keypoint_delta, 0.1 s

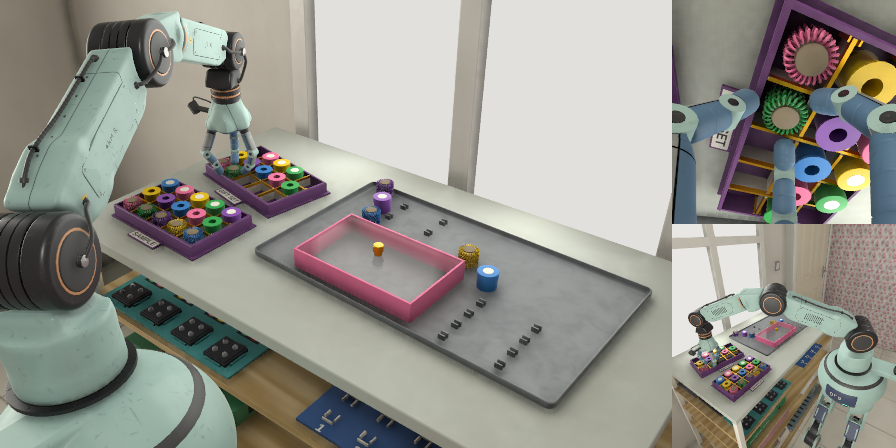R -230 693 1399, 0 100 1, 87 0 50, 43, tips 0 -29 147, 26 15 147, -25 15 146. Base. Camera 737, -1 52 86, 100 2 0

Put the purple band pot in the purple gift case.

R500495500496500498504500502t500500500i500500500m499500500 B500500500
